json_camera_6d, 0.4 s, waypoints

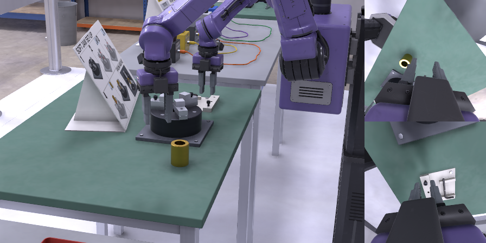R 84 -106 2024, -1 93 36, -95 -12 28, 26. L -62 -10 1508, -1 93 36, -96 9 -25, 44. Base. Camera 708, 1 -93 -36
{"right": {"position": [0.084, -0.106, 2.024], "rotation": [-0.299, 0.341, -0.891, -0.954, -0.117, 0.276], "gripper": 0.026}, "left": {"position": [-0.062, -0.010, 1.508], "rotation": [0.264, 0.350, -0.899, -0.964, 0.085, -0.250], "gripper": 0.044}, "base": [0.000, 0.000, 0.000]}

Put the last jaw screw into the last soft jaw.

{"right": {"position": [0.089, -0.074, 2.049], "rotation": [-0.256, 0.352, -0.900, -0.967, -0.100, 0.236], "gripper": 0.026}, "left": {"position": [-0.062, -0.010, 1.507], "rotation": [0.264, 0.350, -0.899, -0.965, 0.085, -0.250], "gripper": 0.044}, "base": [0.000, 0.000, 0.000]}
